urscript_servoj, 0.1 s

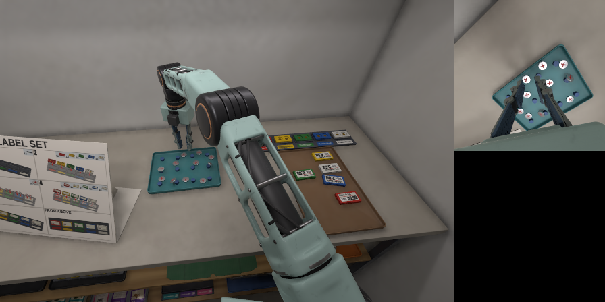R joints -32 62 5 45 -5 73 44, 595 372 67, 0 0 -100, -15 -99 0, 29. Torso joints 349. Base. Camera 1 144 638, 71 7 -70, 10 -99 0
servoj([-0.5511, 1.0735, 0.0828, 0.7926, -0.0789, 1.2801, 0.7650])
rq_move(202)
set_torso([0.349])
set_base([0.000, 0.000, 0.0000])

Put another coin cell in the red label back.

servoj([-0.5579, 1.0976, 0.0915, 0.8001, -0.0812, 1.2444, 0.7422])
set_base([0.000, 0.000, -0.0001])
